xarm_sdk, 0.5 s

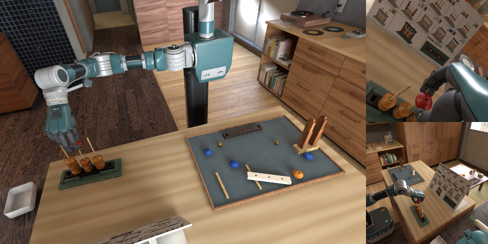R 398 -623 970, 2 0 -100, 100 -8 2, 27, tips 15 25 124, 24 67 125, 7 68 126, -10 40 63, -21 40 57. Base. Camera 980 -398 1444, -74 20 -64, 30 95 -6
arm.set_servo_cartesian([398.5, -623.4, 970.0, 179.0, 0.1, 85.6])
arm.set_gripper_position(240)
arm.move_thumb(15.4, 25.2, 124.4)
arm.move_index(23.8, 66.7, 125.5)
arm.move_middle(6.7, 67.9, 125.6)
arm.move_ring(-9.7, 40.3, 62.6)
arm.move_little(-21.4, 39.7, 56.6)
base.move(0.0, 0.0, 0.0)

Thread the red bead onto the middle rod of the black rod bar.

arm.set_servo_cartesian([398.2, -624.0, 950.7, 179.0, 0.1, 85.6])
arm.set_gripper_position(216)
arm.move_thumb(15.3, 27.0, 123.6)
arm.move_index(22.8, 66.6, 125.5)
arm.move_middle(6.6, 65.6, 124.3)
arm.move_ring(-9.7, 40.4, 63.4)
arm.move_little(-21.4, 39.7, 57.3)
base.move(-0.1, -0.2, 0.0)
